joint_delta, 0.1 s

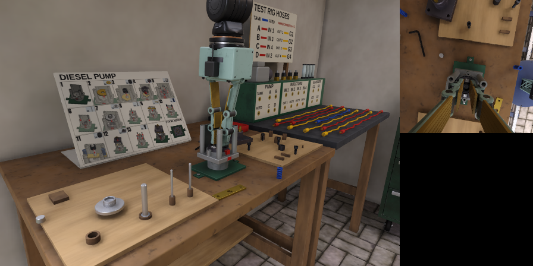R joints 7 24 128 1 25 80, 607 -74 87, 5 0 -100, -100 -3 -5, 17. Torso joints 50. Camera 141 435 283, 71 -65 -26, -68 -74 1

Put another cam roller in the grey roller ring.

R497489497498514505501
